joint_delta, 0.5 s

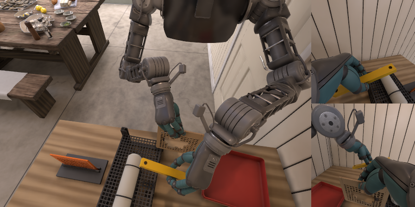R joints 24 16 -26 121 17 -75 52, 556 -40 270, 24 53 -81, 97 -9 23, 0, tips 16 40 123, 24 53 125, 6 53 124, -10 43 56. L joints 67 15 -58 74 52 -60 62, 687 -51 272, -3 -56 -83, -100 0 4, 19, tips 14 -31 124, 23 -64 125, 7 -65 126, -11 -42 57. Torso joints 434. Base. Camera 802 -76 728, -60 -11 -79, -16 99 -1

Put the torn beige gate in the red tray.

R555459296357283666668500t510551458i491470481m498473480r500500500 L499500500500500501500485t500494498i499503499m500504499r500500500 T501 B500500500
